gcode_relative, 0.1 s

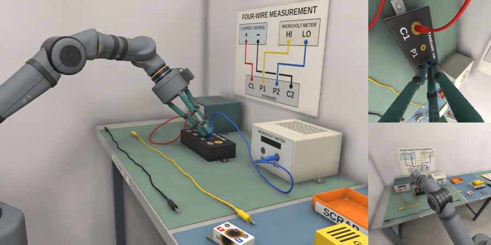R 676 -181 70, 25 -59 -77, 93 -8 36, 14. Base. Camera -175 -633 333, 82 51 -24, 53 -85 0

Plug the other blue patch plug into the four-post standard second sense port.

G91 G1 X-0.7 Y0.1 Z-2.5 A0.4 B0.3 C-0.1 S0.0
